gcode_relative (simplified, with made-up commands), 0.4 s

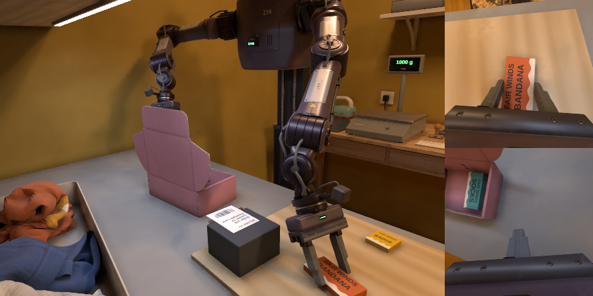R 444 -227 162, 28 23 -93, 31 -94 -14, 0. L 599 540 30, 16 47 -87, 95 -32 0, 54. Base. Camera 1088 758 442, -66 -69 -29, -71 70 -4

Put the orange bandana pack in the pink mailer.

T1 G91 G1 X0.5 Y0.1 Z-0.2 A0.0 B0.0 C0.0 S0.1
T2 G91 G1 X0.3 Y0.5 Z28.9 A0.0 B0.0 C0.0 S51.7
